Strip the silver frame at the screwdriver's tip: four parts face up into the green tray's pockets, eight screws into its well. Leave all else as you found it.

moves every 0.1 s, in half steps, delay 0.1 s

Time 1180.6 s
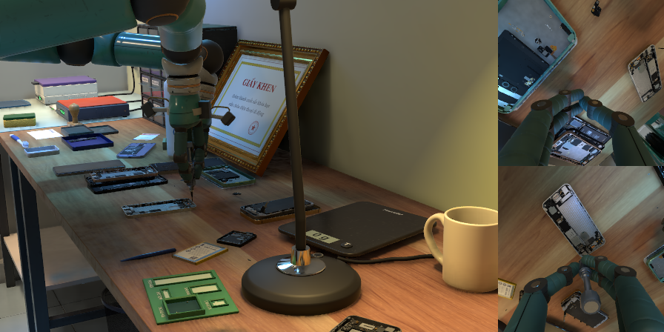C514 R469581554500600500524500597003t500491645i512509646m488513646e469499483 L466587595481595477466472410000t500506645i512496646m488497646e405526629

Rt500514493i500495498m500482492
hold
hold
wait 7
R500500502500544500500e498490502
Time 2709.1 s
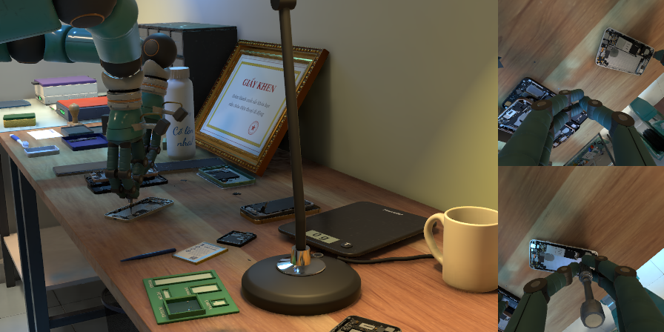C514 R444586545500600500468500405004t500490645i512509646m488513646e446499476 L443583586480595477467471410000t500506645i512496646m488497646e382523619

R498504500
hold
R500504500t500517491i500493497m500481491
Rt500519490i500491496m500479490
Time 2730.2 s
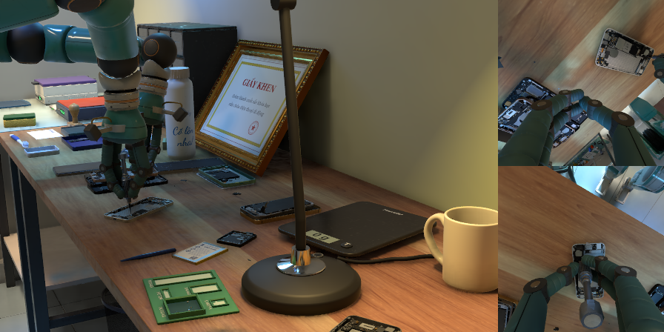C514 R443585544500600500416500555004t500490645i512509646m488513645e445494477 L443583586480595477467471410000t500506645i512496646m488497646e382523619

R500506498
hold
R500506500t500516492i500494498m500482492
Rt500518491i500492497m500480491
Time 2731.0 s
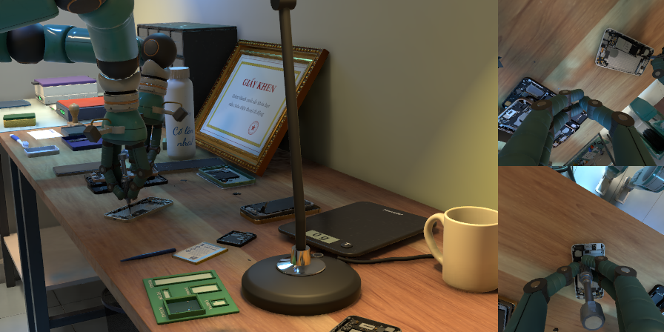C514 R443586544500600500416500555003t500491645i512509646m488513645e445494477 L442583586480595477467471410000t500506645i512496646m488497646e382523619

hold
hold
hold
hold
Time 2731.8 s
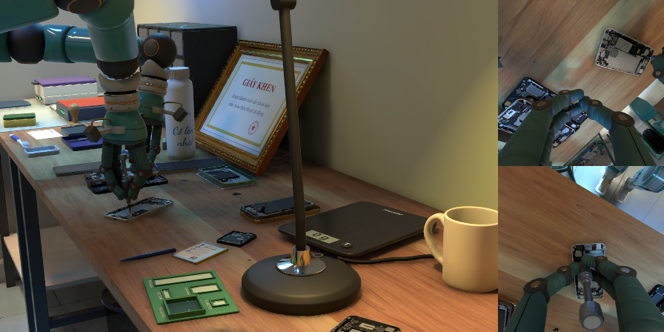C514 R443586544500600500416500555003t500491645i512509646m488513645e445494477 L442583586480595477467471410000t500506645i512496646m488497646e382523619

R500500498
R500496498
R502496500
Rt500515493i500495498m500482492
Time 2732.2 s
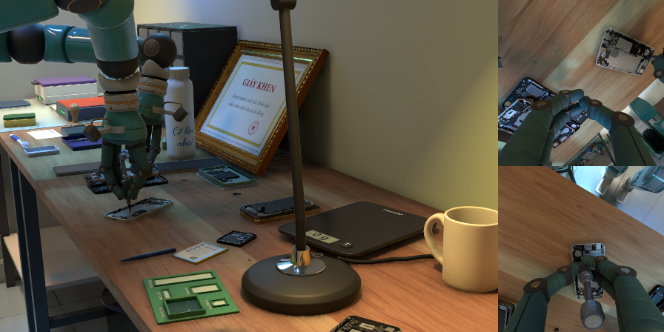C514 R443585543500600500416500555003t500491645i512509646m488513645e445494476 L443583586480595477467471410000t500506645i512496646m488497646e382523619

Rt500514493i500496498m500483492
R500502500
R500504500
R500506500
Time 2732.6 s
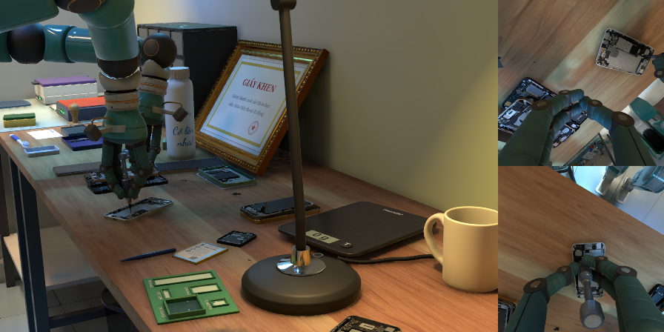C514 R443586543500600500416500555004t500490645i512509646m488513645e445494476 L443583586480595477467471410000t500506645i512496646m488497646e382523619

hold
R500504500t500516492i500494498m500482492
Rt500518491i500493498m500480491
Rt500520490i500491497m500478490
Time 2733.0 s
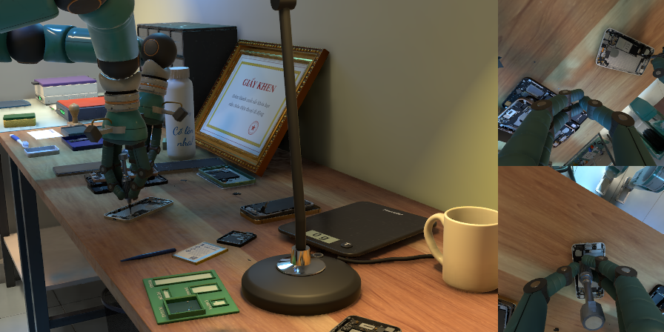C514 R443586544500600500416500555003t500490645i512509646m488513645e445494477 L442583586480595477467471410000t500506645i512496646m488497646e382523619

Rt500521489i500490496m500478489
hold
hold
hold
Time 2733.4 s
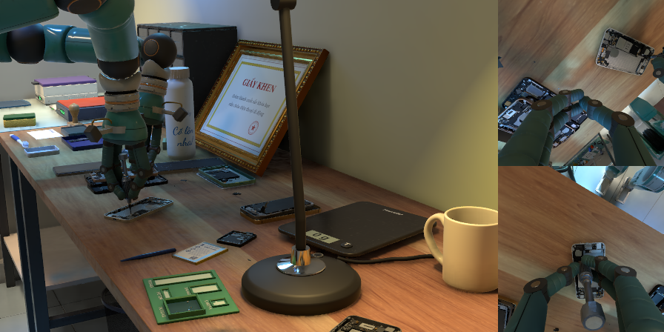C514 R443586544500600500416500555003t500491645i512509646m488513645e445494477 L442583586480595477467471410000t500506645i512496646m488497646e382523619

hold
hold
hold
hold
hold
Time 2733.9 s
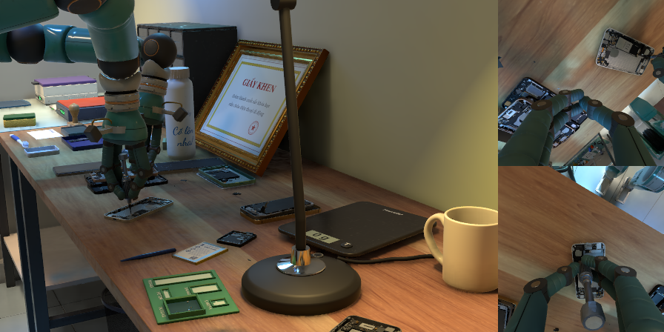C514 R443586544500600500416500555003t500491645i512509646m488513645e445494477 L442583586480595477467471410000t500506645i512496646m488497646e382523619

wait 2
R500500500
R500496498
R500496498
Rt500515492i500495498m500482491
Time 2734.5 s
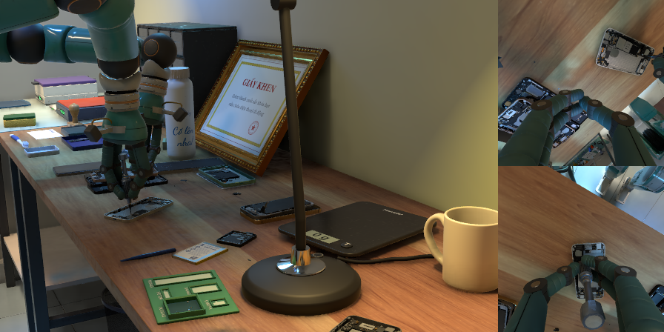C514 R443585543500600500416500555003t500491645i512509646m488513645e445494476 L443583586480595477467471410000t500506645i512496646m488497646e382523619

R500500500t500514493i500496498m500482492
R500502500
R500504500
R500504500
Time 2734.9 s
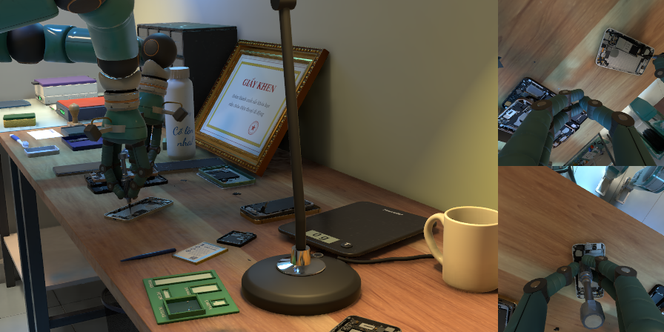C514 R443586543500600500416500555004t500490645i512509646m488513645e445494476 L443583586480595477467471410000t500506645i512496646m488497646e382523619

R500504500
R500506500
Rt500516492i500494498
Rt500518491i500493498m500480491
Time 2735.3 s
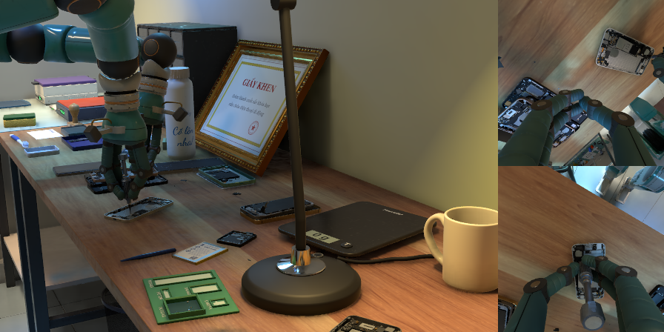C514 R443586543500600500416500555004t500490645i512509646m488513645e445494476 L442583586480595477467471410000t500506645i512496646m488497646e382523619

Rt500520490i500491497m500478490
Rt500521489i500490496m500478489
hold
hold
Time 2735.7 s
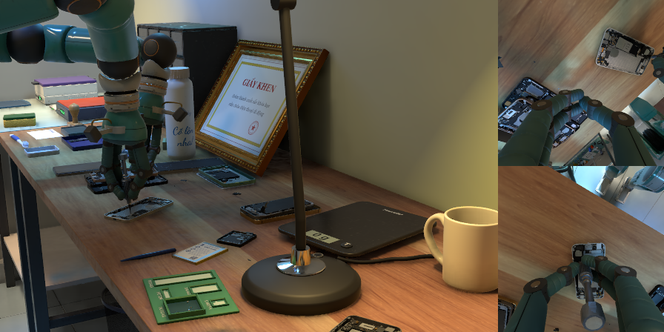C514 R443586543500600500416500555003t500491645i512509646m488513645e445494476 L442583586480595477467471410000t500506645i512496646m488497646e382523619

hold
hold
hold
hold
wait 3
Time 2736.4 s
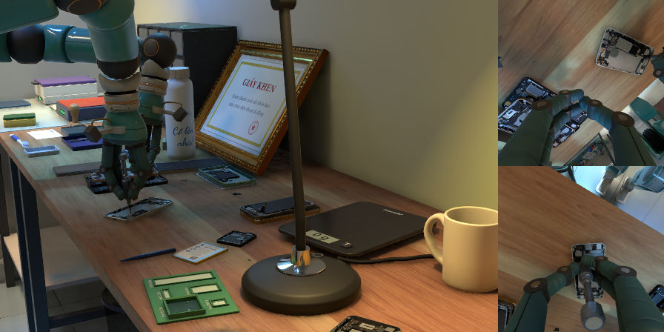C514 R443586543500600500416500555003t500491645i512509646m488513645e445494476 L442583586480595477467471410000t500506645i512496646m488497646e382523619

hold
hold
R502504498500470500500e500502502
R502504500500436500500
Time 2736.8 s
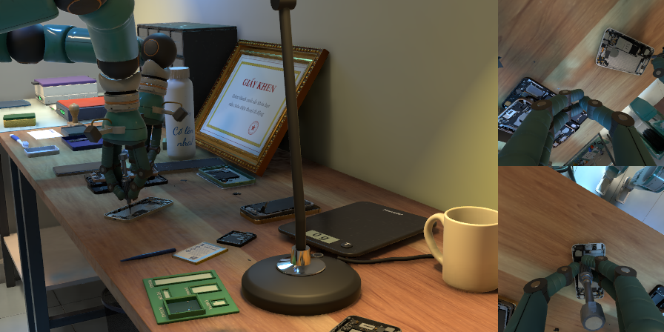C514 R443586543500600500412500548003t500491645i512509646m488513645e445494476 L442583586480595477467471410000t500506645i512496646m488497646e382523619

R502504502498414500500e502508502
R502504502498402500500
R502504502498394500500e502510502
R502504502500392500500
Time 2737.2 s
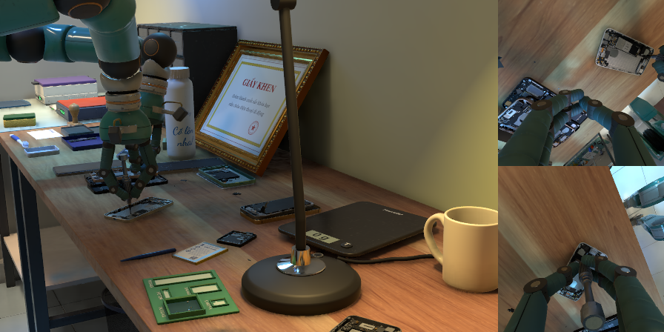C514 R443586544500600500402500481003t500491645i512509646m488513645e445496476 L442583586480595477467471410000t500506645i512496646m488497646e382523619

R502504502500392500500e502512502
R500504502498394500500
R500504502498394500500e502508500
R500504502500400500500
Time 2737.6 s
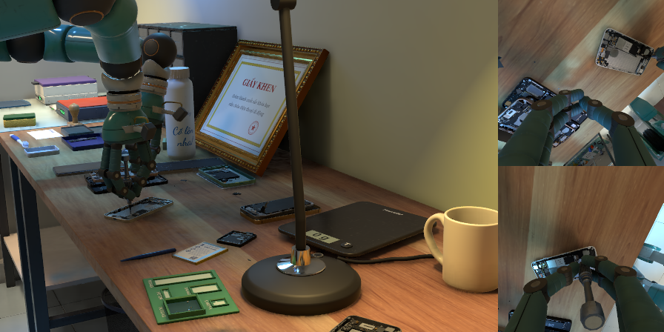C514 R443586544500600500436500424003t500491645i512509646m488513645e446498476 L442583586480595477467471410000t500506645i512496646m488497646e382523619

R500504500500436500500
hold
hold
hold
